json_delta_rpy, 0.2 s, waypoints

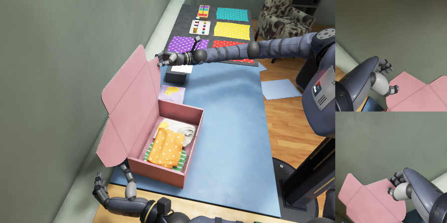R 743 -109 1049, 38 93 1, 92 -38 12, 0, tips 17 46 122, 20 62 122, 4 53 128, -12 52 121, -28 83 110. L 754 419 1050, 58 -82 -4, -82 -58 0, 48, tips 15 -16 125, 21 -78 125, 4 -78 125, -13 -79 122, -28 -81 109. Base. Camera 551 648 1588, 14 -66 -73, -98 -19 -1

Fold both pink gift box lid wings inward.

{"right": {"position": {"x": 6.6, "y": -6.6, "z": 0.4}, "rotation": {"roll": -0.1, "pitch": 0.3, "yaw": 0.2}, "thumb": {"thumb_x": -1.3, "thumb_y": 20.8, "thumb_z": -10.9}, "index": {"index_x": 0.0, "index_y": -2.0, "index_z": -0.2}, "middle": {"middle_x": 2.8, "middle_y": -27.7, "middle_z": -19.9}, "ring": {"ring_x": -0.1, "ring_y": 1.1, "ring_z": 0.3}, "little": {"little_x": 0.1, "little_y": 0.0, "little_z": 0.0}}, "left": {"position": {"x": -2.2, "y": -3.4, "z": -0.3}, "rotation": {"roll": 0.1, "pitch": -0.5, "yaw": 0.3}, "grip": 0.50, "thumb": {"thumb_x": 0.0, "thumb_y": 0.2, "thumb_z": 0.0}, "index": {"index_x": -0.1, "index_y": 0.2, "index_z": 0.0}, "middle": {"middle_x": 0.0, "middle_y": 0.5, "middle_z": 0.0}, "ring": {"ring_x": 0.0, "ring_y": -0.1, "ring_z": 0.0}, "little": {"little_x": 0.0, "little_y": -0.2, "little_z": 0.0}}, "base": {"forward": 0.9, "left": 0.0, "turn_left": 0.0}}
